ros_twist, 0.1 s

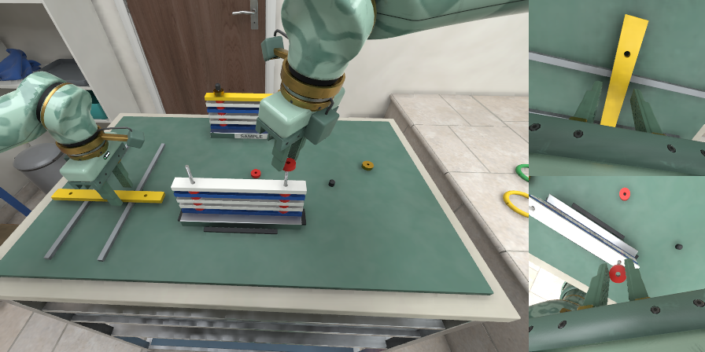R 447 -58 179, 16 12 -98, 63 -77 1, 23. L 512 287 42, 1 0 -100, -99 10 -1, 41. Base. Head -4 46. Camera 175 -5 425, 69 -5 -73, -7 -100 0

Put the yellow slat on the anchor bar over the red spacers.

right_twist: {linear: {x: 0.001, y: -0.001, z: -0.011}, angular: {x: -0.01, y: -0.03, z: 0.00}}
right_gripper: {position: 0.018}
left_twist: {linear: {x: -0.002, y: 0.003, z: -0.016}, angular: {x: 0.00, y: 0.00, z: 0.00}}
left_gripper: {position: 0.041}
cmd_vel: {linear: {x: 0.000, y: 0.000}, angular: {z: 0.00}}
head: {pan: 0.00, tilt: 0.00}
